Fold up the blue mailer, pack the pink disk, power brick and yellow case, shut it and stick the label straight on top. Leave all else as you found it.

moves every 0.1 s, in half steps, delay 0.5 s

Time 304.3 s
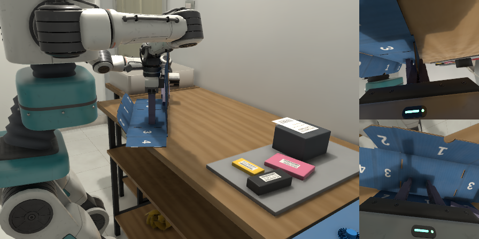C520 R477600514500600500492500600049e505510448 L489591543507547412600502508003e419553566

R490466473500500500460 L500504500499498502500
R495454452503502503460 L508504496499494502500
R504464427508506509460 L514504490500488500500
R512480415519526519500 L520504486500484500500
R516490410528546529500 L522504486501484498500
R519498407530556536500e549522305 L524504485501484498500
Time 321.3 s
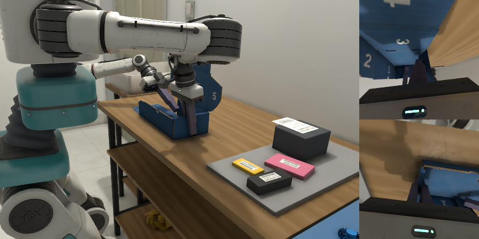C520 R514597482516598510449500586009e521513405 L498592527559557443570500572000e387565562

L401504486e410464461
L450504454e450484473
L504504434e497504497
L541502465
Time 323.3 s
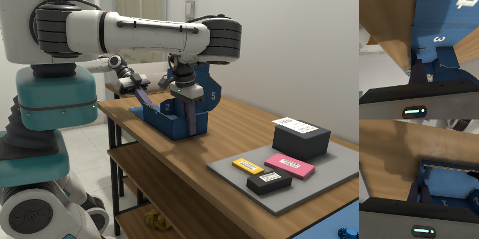C520 R513597482515598510447500585009e521513404 L479591513559558444569500572000e366560562

L484488571549556472500
L483490570549556472500
L478492571551558473500
L474498569551558473500
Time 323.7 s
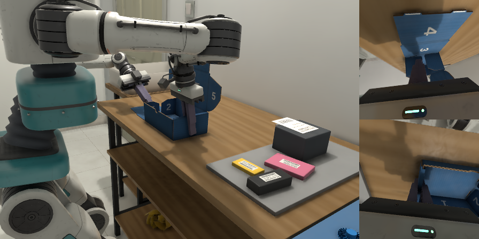C520 R513597482515598509448500585009e521513404 L477591529556560443577488562000e364554566

L472504569551556473500
L469510566551556473500
L467512561549558472500
L470512551549558472500
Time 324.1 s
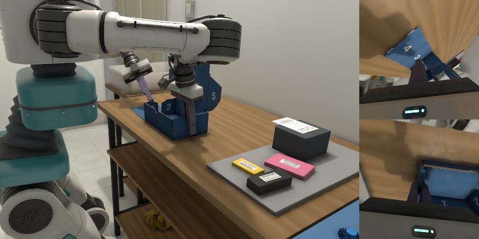C520 R513597482515598509448500585009e521513404 L473588545545570445588455515000e368548572

L476510540546552476500
L487504521530532485500
L497502508
L500502500502502501500
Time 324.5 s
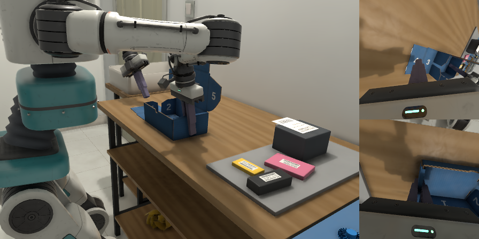C520 R513597482515598509448500585009e521513404 L467589559540581457571443459000e367542575

L500500500
L500500500500500500500
hold
hold
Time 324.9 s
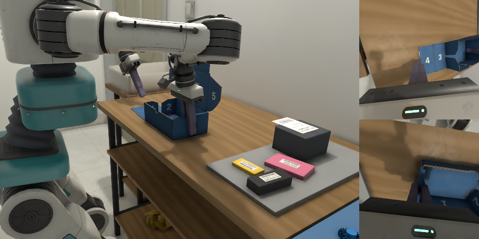C520 R513597482515598509448500585009e521513404 L463590567541585467545450426000e362537575

hold
hold
L501500498
hold
hold
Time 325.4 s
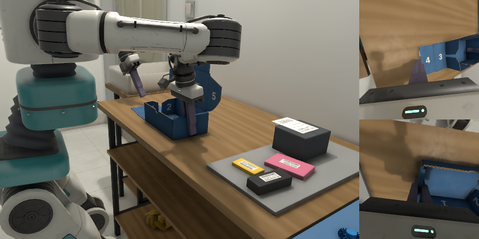C520 R513597482515598509448500585009e521513404 L463590567540585467545450426000e362536575

hold
R501500498505500504500 L499514496498500499500
R501496498510500508500 L500526494
R503494499514500509500 L501530492498500499500
R503492499514500509500 L501528490497500497500
L512520477493498496500
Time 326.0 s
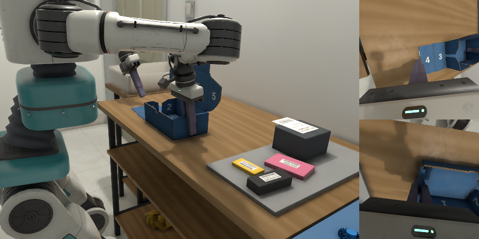C520 R513597482515598509448500585009e521513404 L463590566540585467545450426000e362536575

L520510467490498492500
L519500470491500495500
L511488480
R499502502497500497500 L512462483
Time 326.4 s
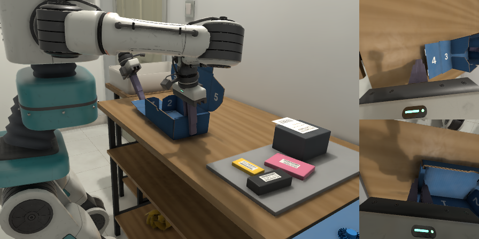C520 R514596481510598517448491585009e521514399 L463596565541584466544449427000e361539574

R499504502490500492500 L513440479
R497506503488500492500 L516430472
R499506504487500494500 L520432465500500500540
R500504500491500495500 L527436458500500500540
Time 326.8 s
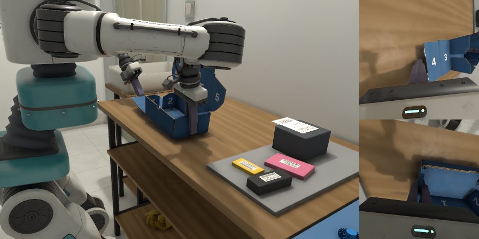C520 R514596481509598518448489585009e521514396 L466597559544581461543443430000e362543572

L529440457498500499540
L527452458499500497540
L524466460499500497540
L524480462498500499540
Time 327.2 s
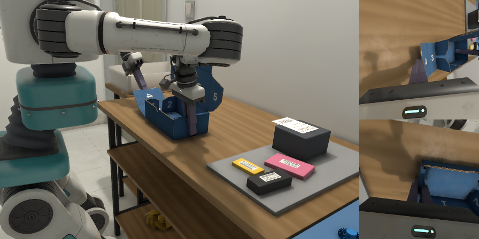C520 R513597482513598512448497585009e521514402 L469584554544581461543443430000e365541575

L526490460500502500529
L527502458
L527512457
L529522451498500499500
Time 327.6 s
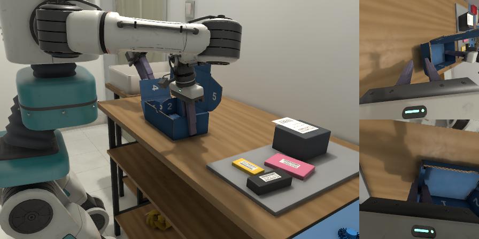C520 R513597482515598510448499585009e521513404 L475573545545581462543443430051e373542577

L532530450
L527540457504500501500
L522544467509500505500
L512544479521500513500
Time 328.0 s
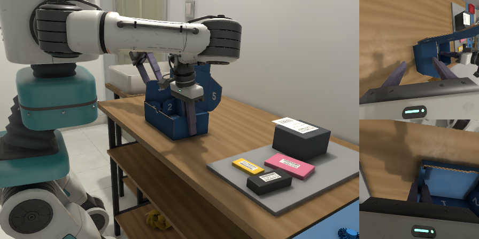C520 R513597482515598509448500585009e521513404 L480572536544581461543443430090e382546577

L505540491533500522500
L499534502542500527500
L494528511545500528500
L490520516545500528500e591474487
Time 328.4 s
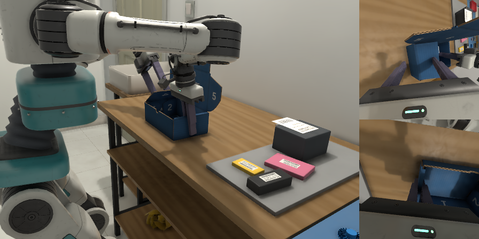C520 R513597481515598509448500585009e521513405 L487579526544582463543444429090e390552573

L490518516540500524460e578458495
L494526511526500515500e544466500
L499536502e513480505
L501532498e499494504
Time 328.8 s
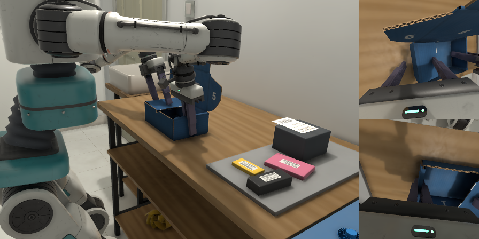C520 R513597481515598509448500586009e521513405 L487587524529595485550472418090e406554570

L501518498500500500460e497500501
L501510498499500502460
L498506506499500502469
hold
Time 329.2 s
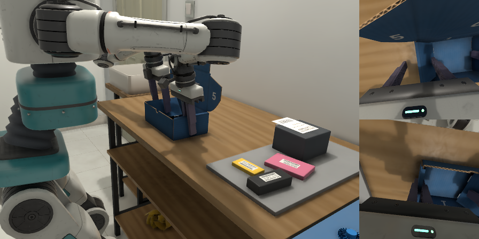C520 R513597482515598509448500586009e521513405 L486592527515598510552500415074e422547568

R503502497500500500516
L501504496
L501500496
hold
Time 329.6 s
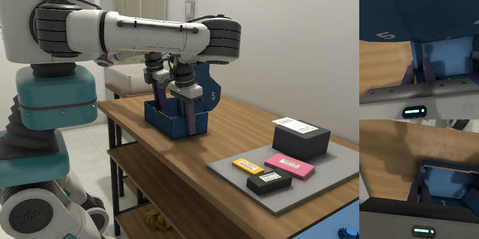C520 R513597482515598509448500586009e521513405 L487594526516598508553499415021e422546568

R502502501
hold
L500500500
hold
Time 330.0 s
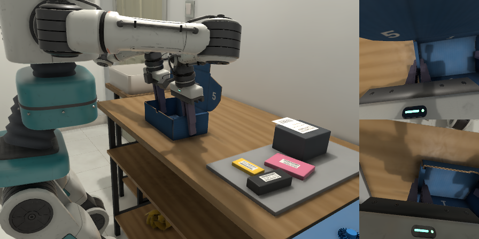C520 R513597482515598509448500586009e521513405 L486594527515598509552500415009e422546569

hold
R498462499 L500506500
R496424499 L500510500
R497410497 L500516500
R499418496 L500522500
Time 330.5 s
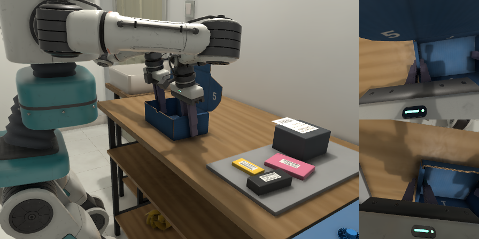C520 R513597482515598509448500586025e521513405 L486594526515598509552500415008e422546569

R508454488 L500526500
R517494482 L500532500
R515518486 L500538500
R506526496 L498540499
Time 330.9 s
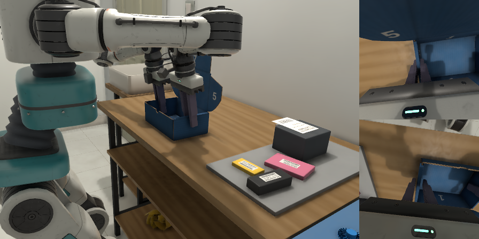C520 R513587481515598510448500586025e521509404 L486594526515598509552500415008e422546569

R502526501 L498544499
R502528501 L498544499
hold
hold
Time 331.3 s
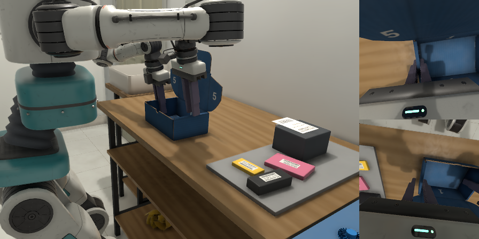C520 R514579478515598509448500586025e521504400 L486595526516598510552500415009e422547569

hold
R507490492 L498520499
R513458479 L500508500
R526450454498504499500e495466447 L519504506499500504500
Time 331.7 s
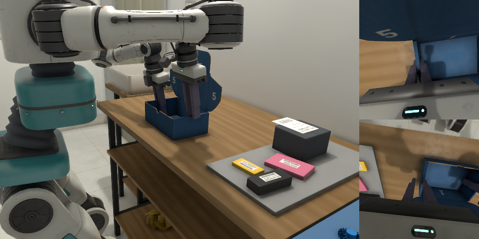C520 R515580478515598510448499585024e521505399 L487597526516598510552500415009e421547568

R532468431501514503540 L540504514499502504500
R548490426504546508540 L552504514499504502500
R562498430508576513540 L554506514499504502500
R569502439509590516540 L554506514499504502500
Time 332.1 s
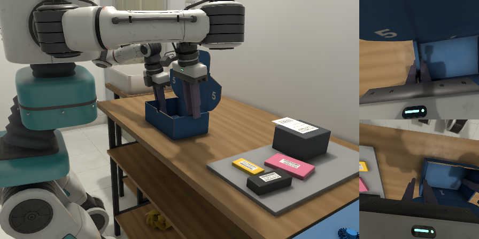C520 R515579477514598510448499586025e521505398 L487597526517598509552499415009e421548568

R575504447510592514540 L552506514
R579504453508590513540 L554506514500504500500
R581504454510590514540 L554506514500504500500
R581504454510592514532e490502473 L552506514499504502500
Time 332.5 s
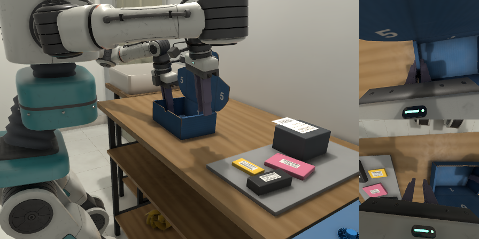C520 R524573463513599509470496595037e519501384 L495597528516598509550500413009e425547567

R579504453510592514500e492500480 L552504514499504502500
R581504456513590513500e492506480 L547506512500504500500
R581506456516588510500e492510480 L537506510500504500516
R579504453519588506500e489508475 L520504505
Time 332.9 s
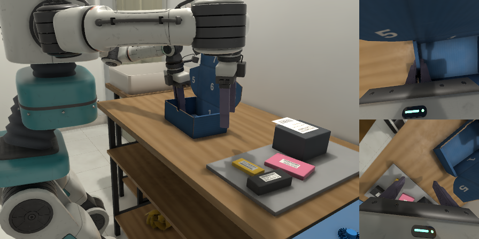C520 R540573451508599509539488591107e516504373 L507597531516598509548500412009e432545563

R579506453522590503500e484510467 L506504502
R570512456524590504500
R558522460524590504500
R540528469523590501500
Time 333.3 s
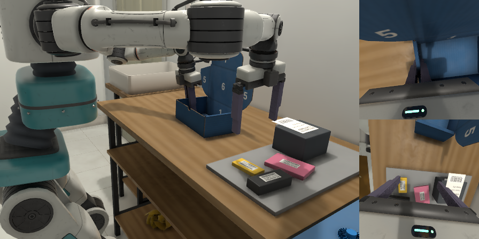C520 R558574441505599514589489543128e514505368 L518597534516598508545500411009e438542559

R523532476520584503500
R510528482515556501500
R505524487506526500500
R502514494
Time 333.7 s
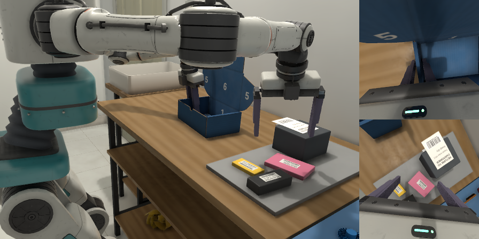C520 R574576431514596525597492475128e511508362 L519597534516598508545500411025e440542558

hold
R500500500
hold
R499506502 L500496500
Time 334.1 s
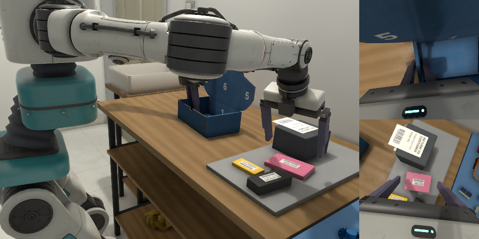C520 R578582426526593526572500430128e507511356 L519597534516598508545500411025e440541558

R498532506 L498464499
R495560509500498500500 L496428499
R496560507 L496412499
R499544502 L496418499e515458507
R500522500 L498450499
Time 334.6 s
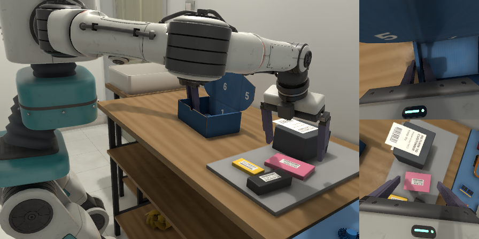C520 R579583425526593526571500430128e507511356 L519597534516598508545500411025e440541558

L498484499
hold
R502498501500500500470
hold
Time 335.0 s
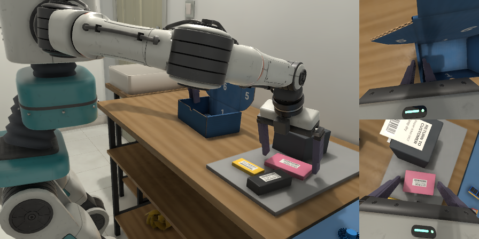C520 R578594427526593527572500430128e508514357 L518582534516598508545500410025e442537560

hold
hold
L500500500
hold
hold
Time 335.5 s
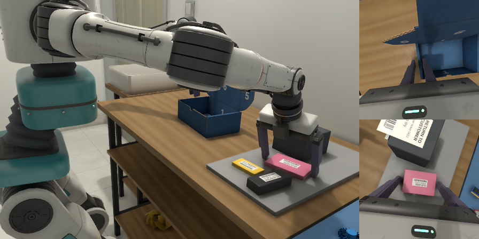C520 R578596427526593526572500430128e508515358 L518578534516598508545500410025e443533560

hold
R493446508 L495504513
R480398523502504501500e496462488 L492508525
R453406552500514500500 L493516521
R426446582500522500500 L497524508
R414470598500524500500 L500526500
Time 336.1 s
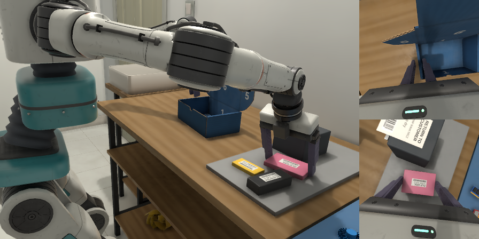C520 R578596427526593526572500430109e508515358 L518578534516598508545500410025e443533560

R415476602499526502500 L499528502
R425484610499526502500e540482581 L499528502
R435490617501524503500 L497524501
R444496622501518503500 L493500502
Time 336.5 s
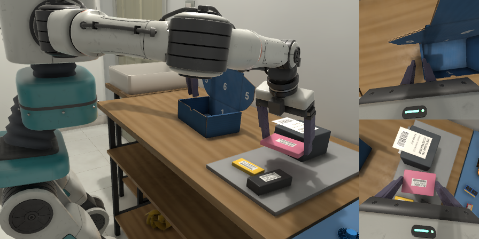C520 R573580432528593526568500427109e508509357 L517580537516598508545500410025e441534562

R449500624502512501500 L486472504501504503500
R451500627 L482450517502528501500
R449498624 L479442531501556498535
R454500615e495494614 L477452543499574497500
